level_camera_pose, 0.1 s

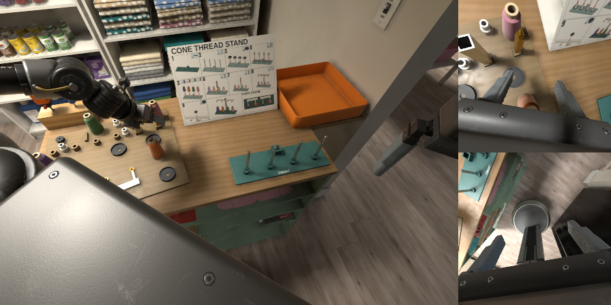R 272 259 132, 0 100 0, 87 0 -49, 110. L -269 537 519, 21 86 46, 97 -13 -20, 72. Base. Head 29 54. Camera 1528, 0 81 58, 100 0 0
R568565283500600500587500451110 L433634380521586546597487480072 B500500500 E500500

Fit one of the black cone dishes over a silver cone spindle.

L420637378510587547600492495072
